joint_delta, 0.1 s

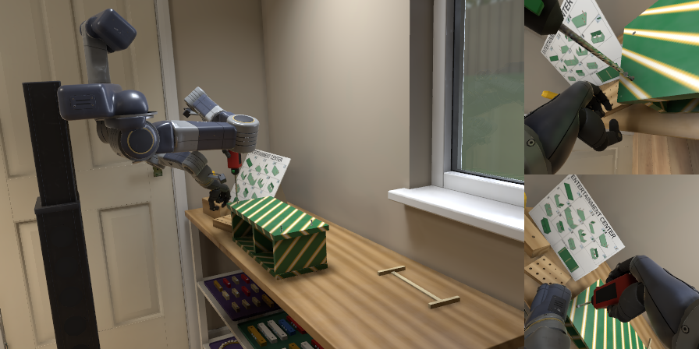R joints -10 88 -72 85 45 -93 60, 459 165 1088, 12 -3 -99, 90 43 9, 36, tips 0 21 123, 22 67 125, 6 75 127, -12 79 122, -27 68 109. L joints 49 62 -108 117 18 -105 96, 415 215 874, -4 18 -98, -86 -50 -6, 8, tips 18 -30 107, 18 -64 108, 6 -43 74, -10 -40 66, -22 -39 59. Torso joints 589. Base. Camera -62 -1394 1330, 37 91 -20, 92 -39 -6

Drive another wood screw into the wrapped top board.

R499499499498498501499485t506521496i499492498m500491498r500497500l500501500 L500500500500500500500499t500500500i500500500m500499499r500500499l500500499 B500500500
